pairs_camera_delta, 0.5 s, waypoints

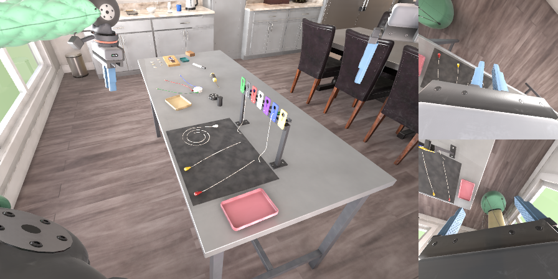R 346 -104 403, 0 78 62, 84 33 -43, 110. L -311 -171 693, -14 82 55, -65 -49 57, 19. Camera 658, 0 -78 -62

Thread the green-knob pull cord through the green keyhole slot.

R: position x=+1 y=+0 z=+1 rotation rx=+0.1 ry=+0.0 rz=+0.0 | L: position x=+98 y=+3 z=+8 rotation rx=-2.1 ry=+2.9 rz=+5.6
